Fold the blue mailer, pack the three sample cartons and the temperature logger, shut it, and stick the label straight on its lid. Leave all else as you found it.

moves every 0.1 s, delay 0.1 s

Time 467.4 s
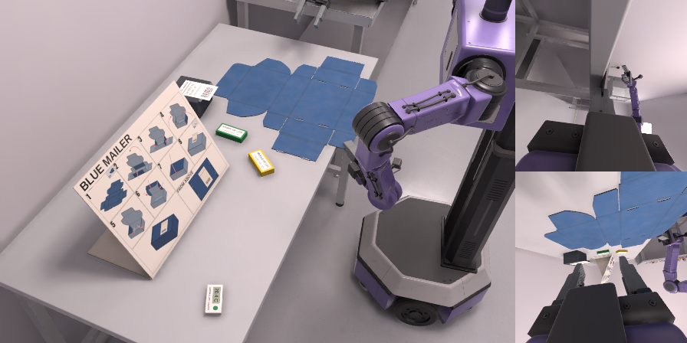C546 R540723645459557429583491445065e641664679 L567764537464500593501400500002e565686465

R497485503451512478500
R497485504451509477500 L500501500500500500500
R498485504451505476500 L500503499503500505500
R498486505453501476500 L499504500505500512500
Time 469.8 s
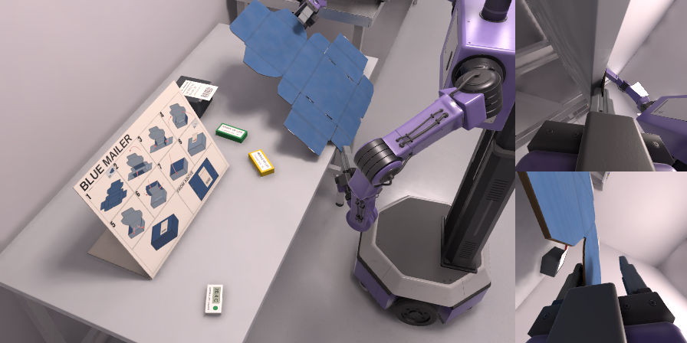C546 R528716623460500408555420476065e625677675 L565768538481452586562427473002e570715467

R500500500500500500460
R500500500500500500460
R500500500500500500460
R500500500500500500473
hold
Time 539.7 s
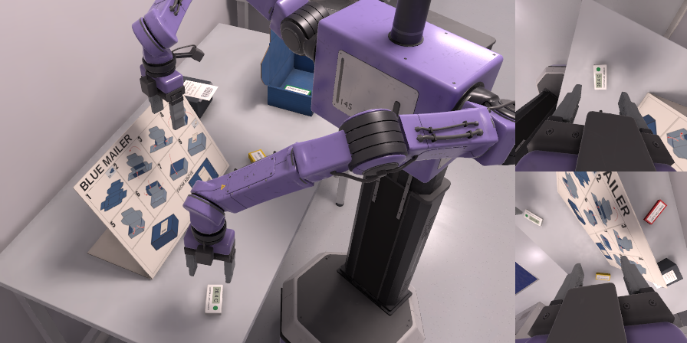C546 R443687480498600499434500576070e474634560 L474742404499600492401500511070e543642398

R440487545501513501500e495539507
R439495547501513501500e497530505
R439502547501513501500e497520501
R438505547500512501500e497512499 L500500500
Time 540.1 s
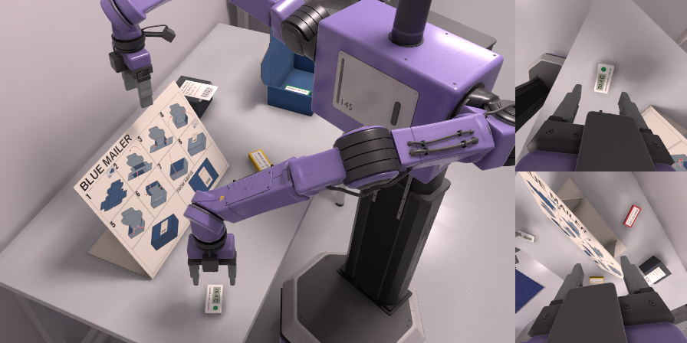C546 R425683493497600499445500583070e472645562 L474746405500600493400500501070e543644398

R438507546500512502500e496504496
R439509545500512502500
R441514544500512502500
R446524539500512502500
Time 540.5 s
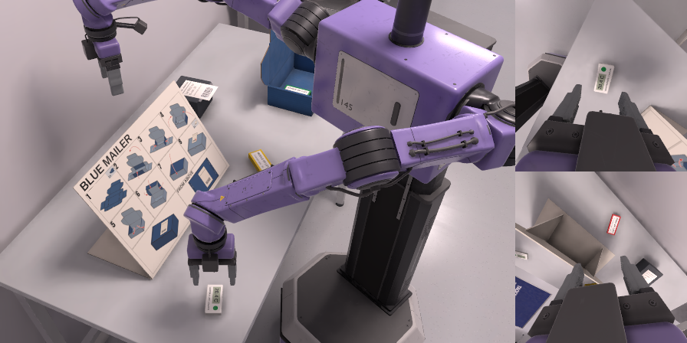C546 R407685507497600499456500590070e471645560 L474746405500600493400500501070e543644398

R459540529500512502500
R473556519500512502500
R485567510500512502500
R493573504500512502500
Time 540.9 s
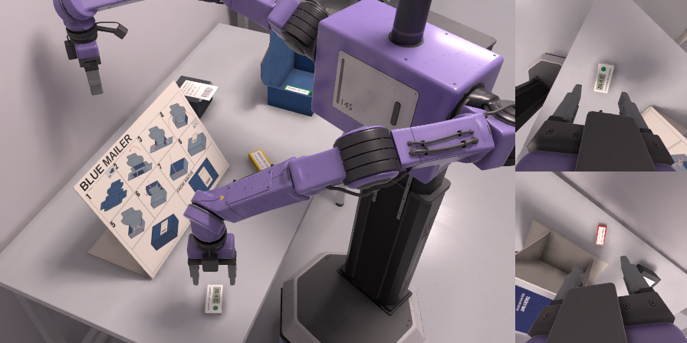C546 R395697516496600499468499595070e469645558 L474746405500600493400500501070e543644398

R497575501499512502500
R499576499499512502500
R500576499499512502500
R500576499499512502500
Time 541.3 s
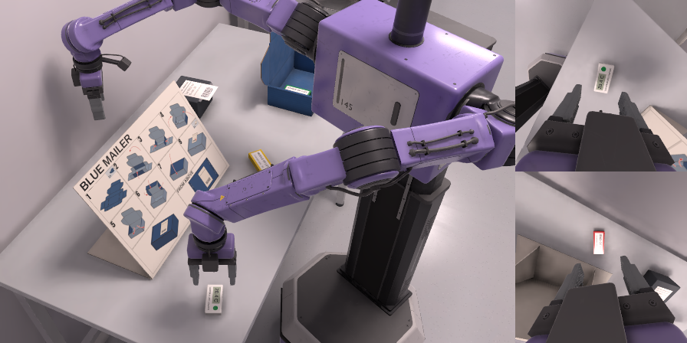C546 R393719517495600500480499598070e468647556 L474746405500600493400500501070e543644398

R500576498499512502500
R500570499499511502500
R500551499499508502500
hold
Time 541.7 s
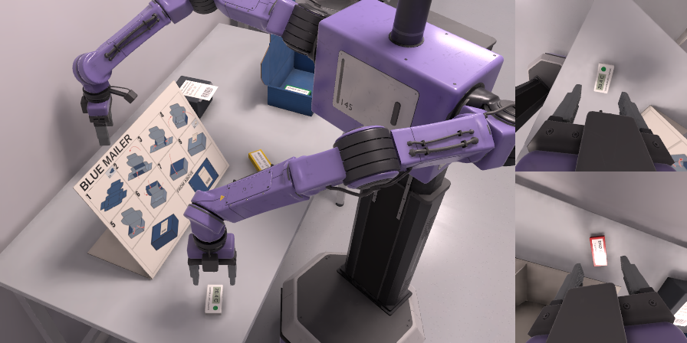C546 R393741517494600500493499600070e463649549 L474746405500600493400500501070e543644398

hold
R500503498
hold
hold
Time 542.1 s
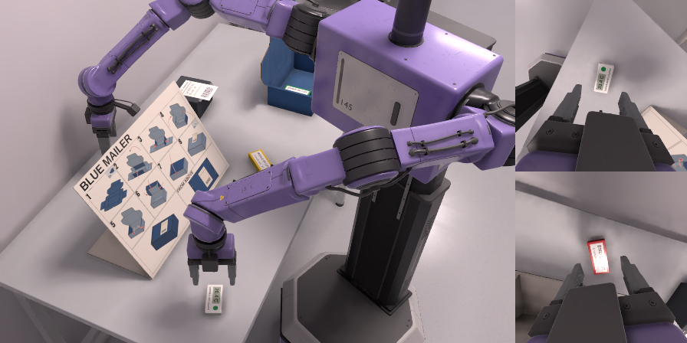C546 R393746517493600500495500600070e463649548 L474746405500600493400500501070e543644398

R499513498 L499514498e500515496
R498527497500501500500e493511485 L498527496e499527496
R497539496500502500500 L498539495e497538498
R497543495500502500492 L497543494500500500488
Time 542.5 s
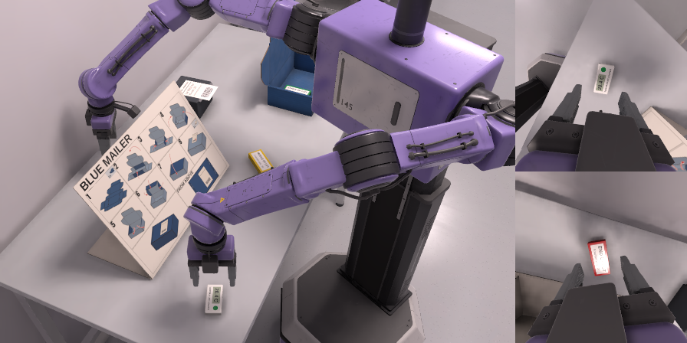C546 R393750516493600500496500600070e461651544 L474750404500600493400500501070e542650397

R497539496 L498540496
R499532497 L499532497e501533502
R500521499 L500521499e503522500
hold
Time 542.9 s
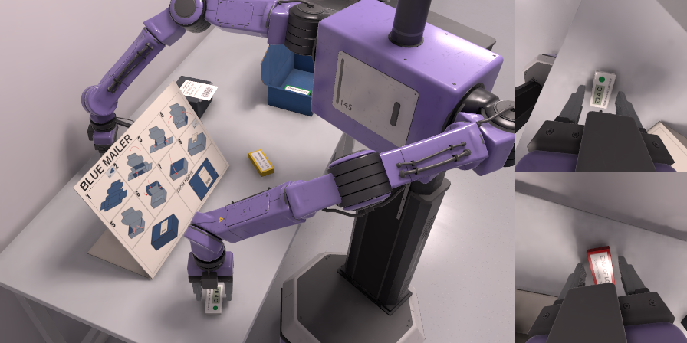C546 R392762515493600500497500600062e459657538 L473762403501600493400501501058e542661398

hold
hold
hold
R500500500500500500475 L500500500500500500475
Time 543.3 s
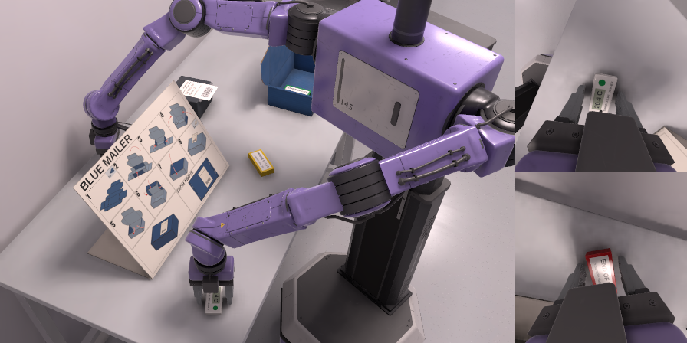C546 R392764515493600500497500600062e458657537 L473764403500600493400500501058e542662398

hold
hold
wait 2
R500500500500500500494 L500500500500500500493
L500500500500500500504
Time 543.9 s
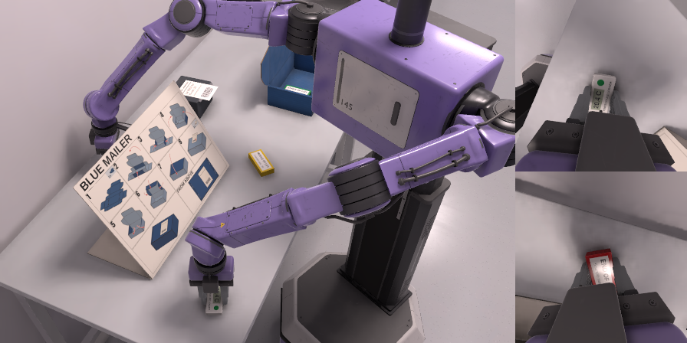C546 R392764515493600500497500600041e458657537 L473764403500600493400500501037e542662398

hold
R501498500 L500499500
R501493500 L500493500
R500485500 L500485500
R500468500 L500468500
R500452500 L501453500
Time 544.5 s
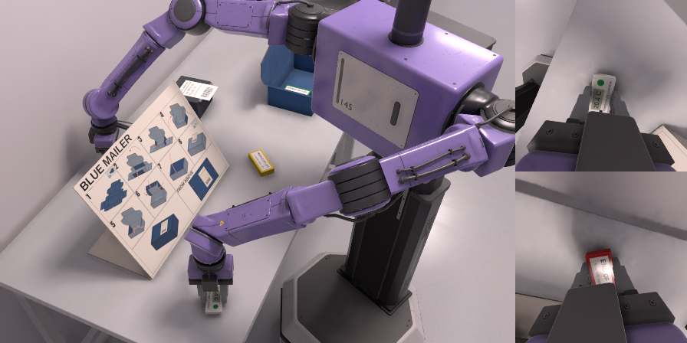C546 R392760515493600500497500600041e459655539 L473760403500600493400500501037e542659397

R501440500 L501440500e507454486
R501437501 L502437500
R501452501 L501451500
R501471500
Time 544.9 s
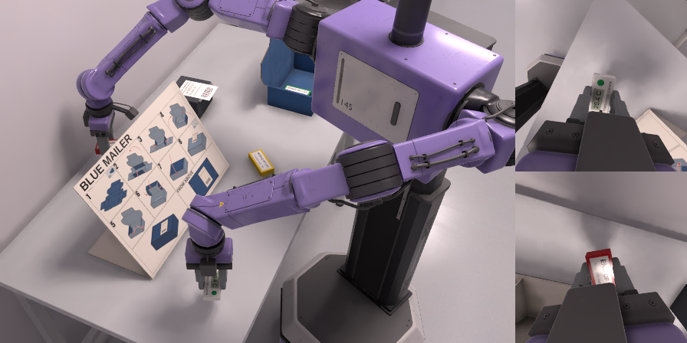C546 R392743515492600499497500600041e463648547 L473743403500600493400500501037e544645393

hold
hold
hold
hold
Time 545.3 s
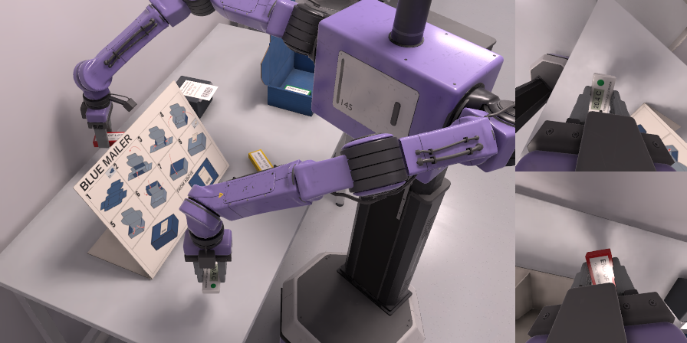C546 R392740515493600500497500600041e463648548 L473740403500600493400500501037e545644393

hold
hold
R500499500
R500499499
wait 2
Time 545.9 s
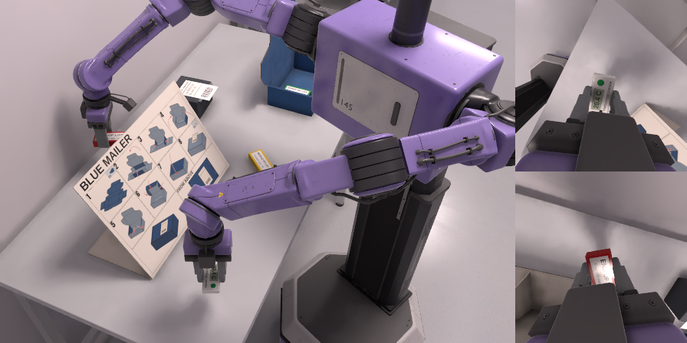C546 R392740515493600500497500600041e463648548 L473740403500600493400500501037e545644393

R501477500500497500500 L521492492501508500500
R501455500501493500500e510495517 L541484484501517499500
R501436500501490499500e513495521 L559476477502524499500
R502427500501488499500 L569473476502527498500
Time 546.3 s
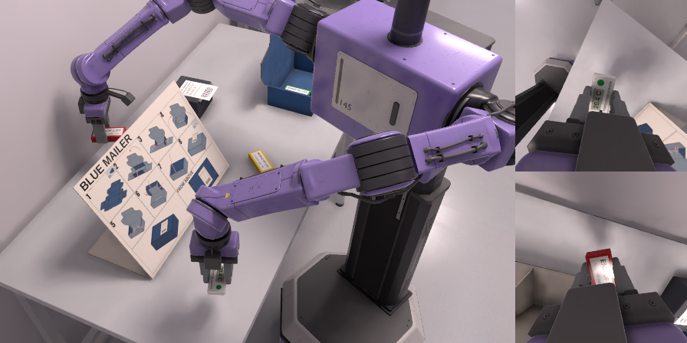C546 R392733515493600499494500600041e464647550 L479738400500600493400500510037e547640390

R502424500501488499500 L572472475502528498500e555460454
R501424501501487499500 L571472475502528498500e560466456
R500426501501487499500 L570473475502529498500e565472458
R502426500501487498500 L570473475502529498500e569477462
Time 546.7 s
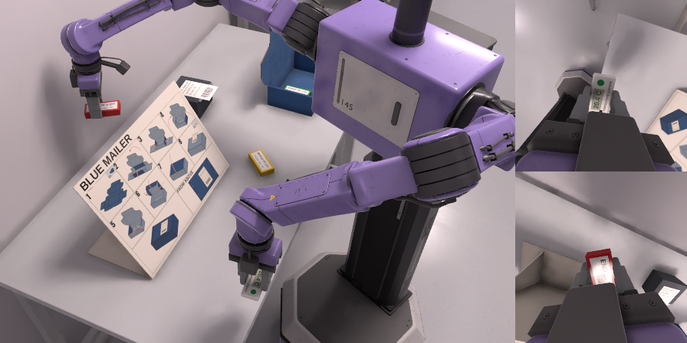C546 R392708515494600499479500598041e468645556 L502729392499600495409501541037e567624373

R510429494501488498500 L571473474502529498500e574482466
R521435486501488499500 L572472474502529498500e578487470
R536450475501488499500 L572472474502529498500e583493474
R547467467501487499500 L572473474502529498500e588499479
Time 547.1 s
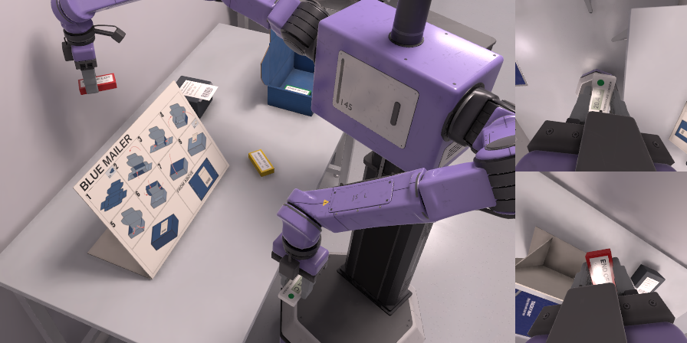C546 R397689511495600499467499594041e470642557 L523720384499600498425501566037e590619363

R555480462501487498500 L571473474502529498500e592507484
R560488458501487498500 L567475476502527498500e589513491
R562491457501487498500e503507505 L550482483501520499500e568514496
R563493456501487498500 L530490491501513499500
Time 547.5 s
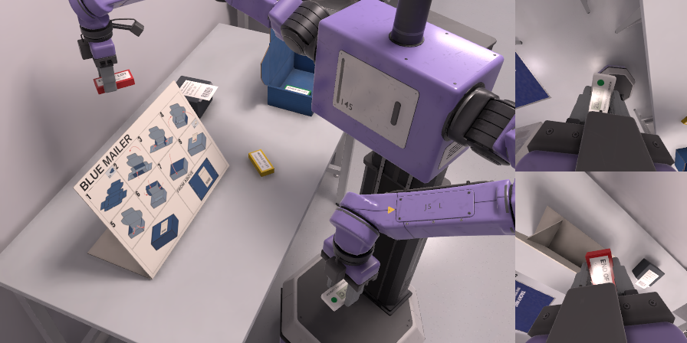C546 R413683500496600500455498589041e472643560 L543713376499600500446500584037e617622359

R562496457501487498500
R560503457500487498500
R559513458500487498500
R558522459500488498500
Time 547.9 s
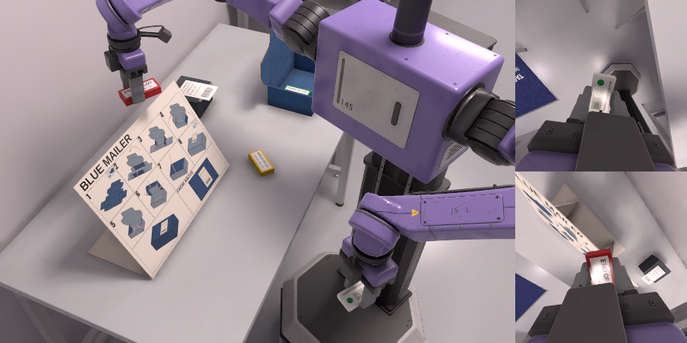C546 R431683487497600500444498583041e471643560 L546712375500600500450500587037e621623359

R558530461500488498500
R556535462500488498500
R555539462500487498500
R553540462500487498500
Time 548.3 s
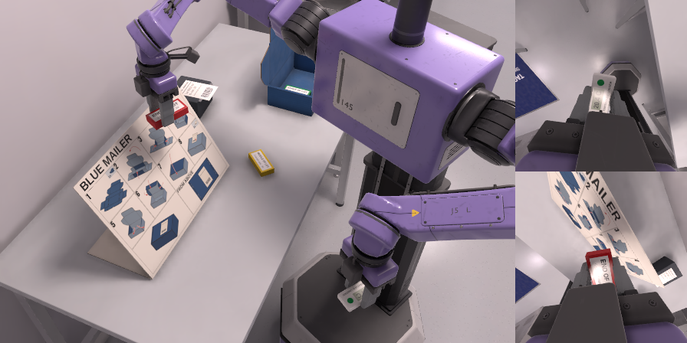C546 R447692475498600501434498575041e469639556 L546712375500600500451500587037e621623359

R553540463499487498500
R554540463499487498500
R555540463499487498500e484485457
R552539464499487498500
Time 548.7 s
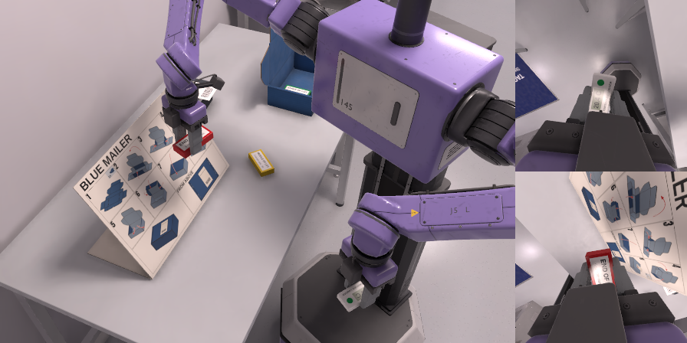C546 R463704464499600501425499566041e465632546 L546712375500600500451500587037e621623359

R540529473
R525518484
R512508493
hold
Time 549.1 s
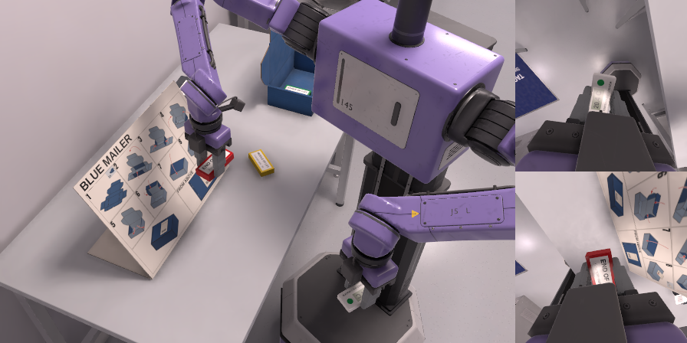C546 R472711457500600500420500560041e462630536 L546712375500600500451500587037e621623359

hold
hold
hold
hold
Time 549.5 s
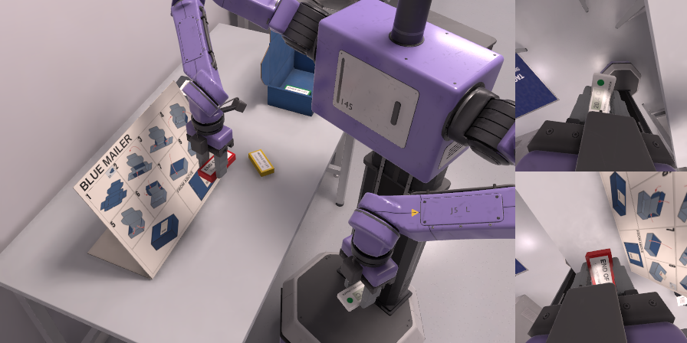C546 R473711457500600500420500559041e462630536 L546712375500600500451500587037e621623359

R500500500
R499501500
hold
hold
R500500500
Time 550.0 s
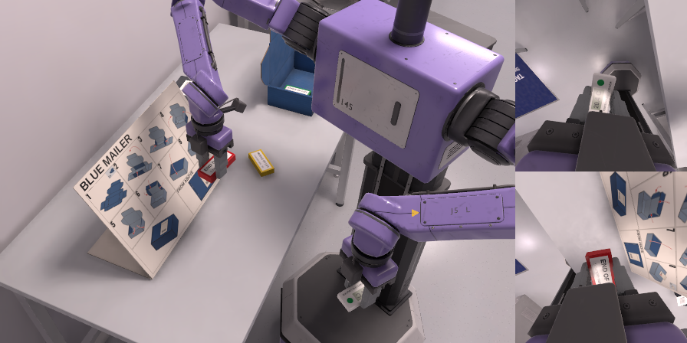C546 R472712457500600500420500559041e462630536 L546712375500600500451500587037e621623359

hold
hold
B498500500
B491500498
B482500496
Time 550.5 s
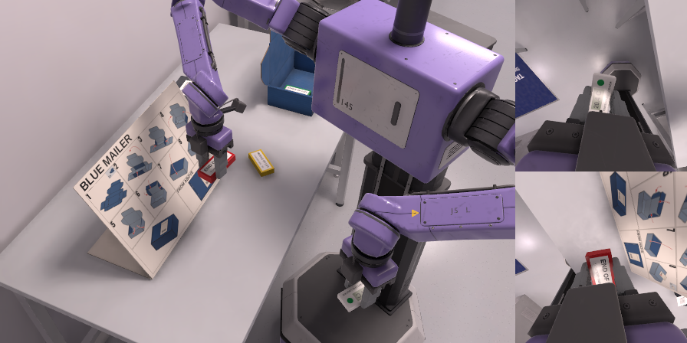C546 R473712457501600500420500560041e463630537 L546712376500600500451500587037e622623359

B471500493
B462500491
B452501489
B445501487
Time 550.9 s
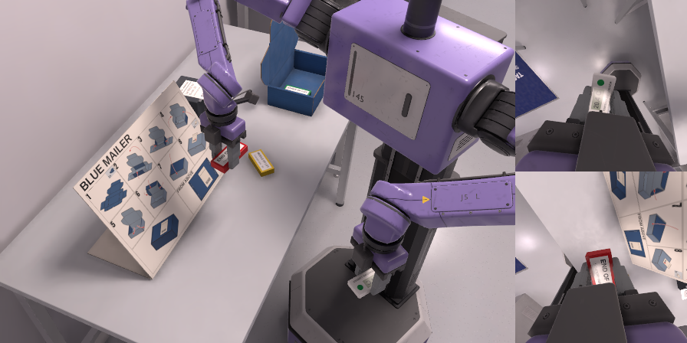C546 R483712470500600500421500561041e475630549 L555712386500600500453500588037e630623368

B438501486
B433501486
B429501485
B427501484
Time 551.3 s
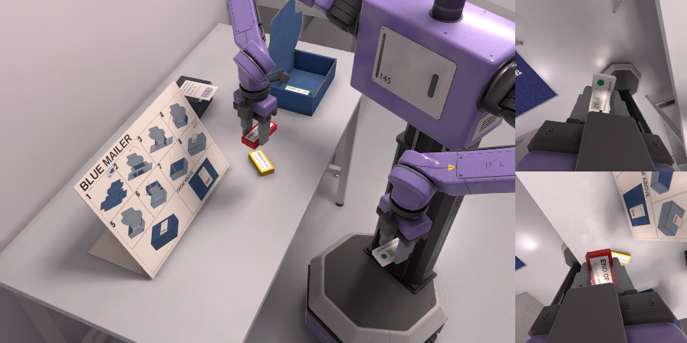C546 R503712491500600500424500565041e498630571 L571712405500600500456500590037e645623383

L501499500 B426501484
B426501483
B428501484
B432501485
